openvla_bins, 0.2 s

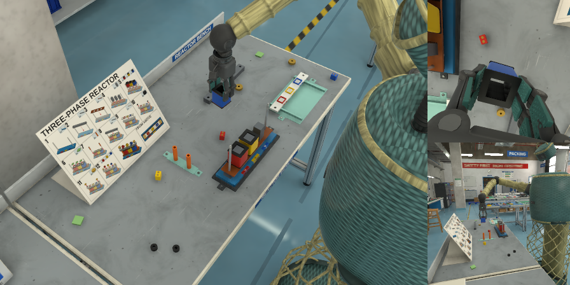R 28 -187 1573, 0 63 77, -73 -53 43, 54. Base. Camera 1253, 0 -64 -77

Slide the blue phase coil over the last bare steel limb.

142 147 100 126 123 124 89 128 128 128
